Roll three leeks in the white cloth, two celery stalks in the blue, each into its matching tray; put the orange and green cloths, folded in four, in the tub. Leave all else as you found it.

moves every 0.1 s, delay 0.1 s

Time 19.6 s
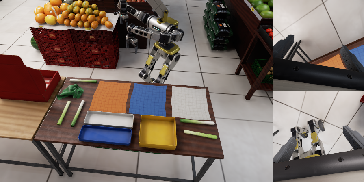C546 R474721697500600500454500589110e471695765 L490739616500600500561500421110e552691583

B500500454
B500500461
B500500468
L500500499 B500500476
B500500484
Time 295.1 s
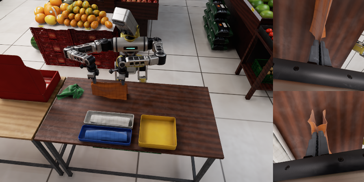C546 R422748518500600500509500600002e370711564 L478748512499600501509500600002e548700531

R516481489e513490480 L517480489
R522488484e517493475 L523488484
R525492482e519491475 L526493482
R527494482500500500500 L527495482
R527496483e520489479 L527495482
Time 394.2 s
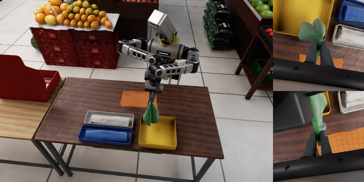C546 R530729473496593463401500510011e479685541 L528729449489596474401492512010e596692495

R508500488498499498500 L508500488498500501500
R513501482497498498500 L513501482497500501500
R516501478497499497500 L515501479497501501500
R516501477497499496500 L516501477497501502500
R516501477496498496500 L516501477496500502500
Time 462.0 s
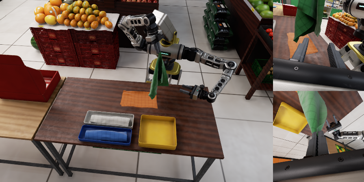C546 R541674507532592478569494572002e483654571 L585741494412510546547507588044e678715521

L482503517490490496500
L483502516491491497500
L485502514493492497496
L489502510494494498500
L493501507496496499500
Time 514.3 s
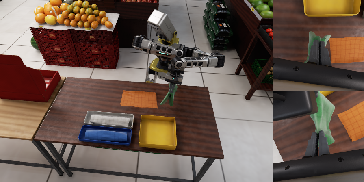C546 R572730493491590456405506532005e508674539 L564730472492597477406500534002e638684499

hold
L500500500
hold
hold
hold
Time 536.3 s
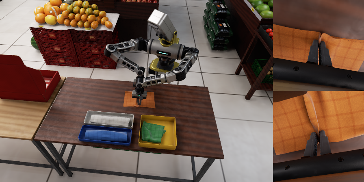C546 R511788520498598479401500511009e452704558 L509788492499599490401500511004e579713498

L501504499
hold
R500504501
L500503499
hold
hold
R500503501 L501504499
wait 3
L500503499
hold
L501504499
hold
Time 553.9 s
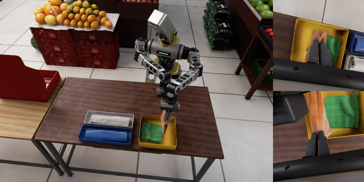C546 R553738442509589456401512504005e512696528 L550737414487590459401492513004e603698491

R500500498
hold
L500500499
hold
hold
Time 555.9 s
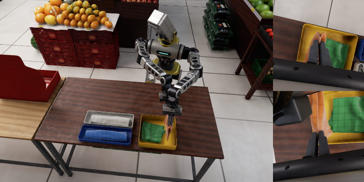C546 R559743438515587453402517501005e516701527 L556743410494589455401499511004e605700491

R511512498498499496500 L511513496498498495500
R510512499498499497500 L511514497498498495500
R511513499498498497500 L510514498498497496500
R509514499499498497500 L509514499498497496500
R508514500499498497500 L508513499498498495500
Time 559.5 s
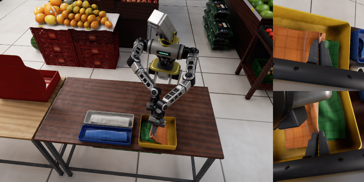C546 R532776441490582444401497513005e499707528 L529776413471580448405480523004e597719491

R492510501500503504500 L491510501500503505500
R493507501500503503500 L494508500499502504500
R496505500500502503500 L495505500499502503500
R498503500 L497503500
hold
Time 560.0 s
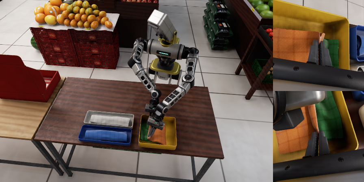C546 R529780441482581445402490517005e501709527 L526780413462577449408474528004e596724491

hold
hold
hold
R500500500500500500505 L500500500500500500510
L500500500500500500505
hold
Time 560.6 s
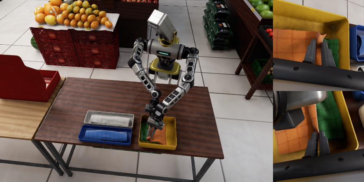C546 R528780441482581445402490517009e501709527 L525780413462578449408474528012e596724491

R500500500500500500497
hold
hold
R500500500500500500505
hold
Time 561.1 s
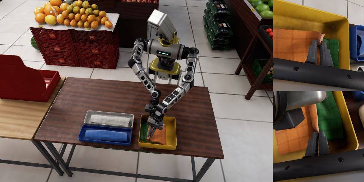C546 R528780441482581445402490517005e501709527 L525780413462577449408474528008e596724491

R500500500500500500508 L500500500500500500510
hold
hold
hold
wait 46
R500500500500500500508 L500500500500500500508
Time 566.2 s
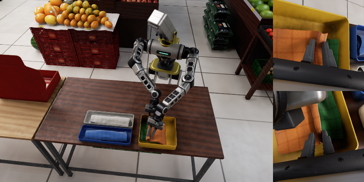C546 R528780441482581445402490517018e501709527 L525780413462577449408474528018e596724491

hold
hold
hold
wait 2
R501493504 L503494503501500500500
R503486507500500499503 L506487507502500499503
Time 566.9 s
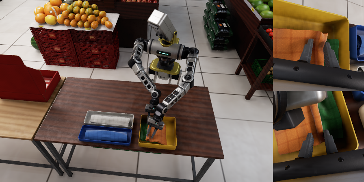C546 R529779442482581445402490517026e500708527 L526780414462578450408473528026e597723491

R503480510500499499500 L508480510502499498500
R503478513501499498505 L509477513502499497503e518477495
R502475516503499498500 L510476514503499497500e516475497
R501475517504499498504 L510476514503498497503e513477498
R500477517504498497500 L510476513503498497500e512481499
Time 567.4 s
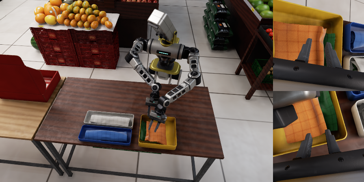C546 R530767449485584447401493515036e494697530 L531767420467581452406477525035e606711489

R498478518504498497503 L509477513503498496504
R497477519504499497500 L509477513503498496500
R497479521505499497503 L508478514503499497503
R496480521505499497500 L508479513502499497500
R494480521505499498503 L507480513501498497503
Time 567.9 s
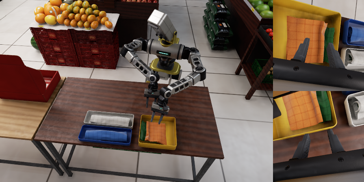C546 R529756459491588453401497512042e486690535 L535756427473585455404481521042e611704489

R493481522505499499500 L507482512501498496500
R492483523505500499500 L506483511501498496500
R490484523505500498500 L505483511501499497500
R488485522504500498504 L505484511502499497504
R489487520504500499500 L504487509501498497500
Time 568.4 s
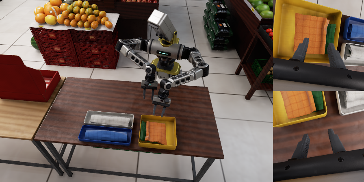C546 R523745473495592461401499511049e476683544 L539745434481588456402487517049e614696491

R489490518504499499500 L503490507501498498500
R492493514503499499500 L503493506501499498500
R494495510502500499500 L502495504
R497497505 L501497502500500499500
hold
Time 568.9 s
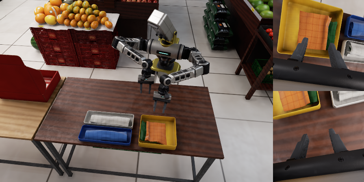C546 R519741480497594465401501510049e471681549 L540741437484589456402490515049e614693492

hold
hold
R496499506501500500507 L507499508501500499506
R492497513502500500515 L515498517503499499515
R488495519503500500500e489494514 L523495524504499498500
R486494522504500500509 L527494528505499497509
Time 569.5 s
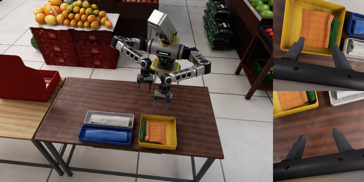C546 R518741482497594466401500510064e468681551 L543741441486590458401491515064e618692492

R485494523503500500500 L529494530505499497500
R485494523503500500509 L529495531505499497508
R485494523504500500500 L529495531505499497500
R485494523504500500508 L529494531505499497509e526493510
R485494523504500500500 L529494531506499497500e525493511
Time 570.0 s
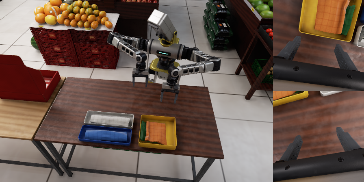C546 R509737496497596473401500510090e459680563 L560737459491594466401495512090e636687497

R485494523504500500507 L528494530506499497507
R486495520503500500500 L526495527505499497500
R488495518503500499504 L523496524504499497503
R491496514 L517496519504500498500
R493498510502500500500 L512497514503500498500
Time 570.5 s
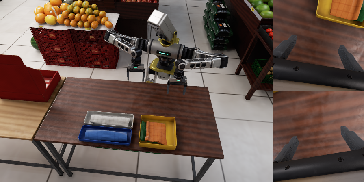C546 R502734507498598478401500510100e454681571 L573735472496596473401499510100e646686501

R496499505 L507499507
hold
hold
hold
hold
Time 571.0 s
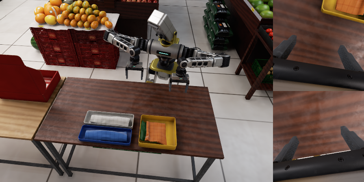C546 R500734509498598480401500510100e452681573 L577734476498597476401500510100e649686502

hold
hold
hold
hold
hold
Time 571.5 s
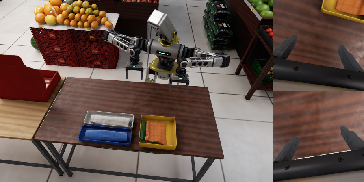C546 R500734509498598480401500510100e452681573 L577734476498597476401500510100e649686502

done
